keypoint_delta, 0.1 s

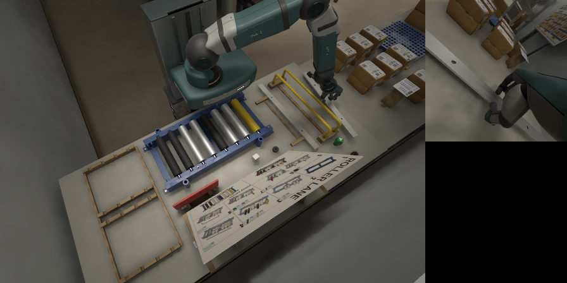R 550 871 642, 3 99 -13, 96 0 27, 10, tips 17 27 107, 17 64 109, 5 40 64. Base. Camera 902, -3 90 44, 100 3 0

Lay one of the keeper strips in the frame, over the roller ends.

R501465500509499503489499498t500506497i502492497m500501501 B500500500
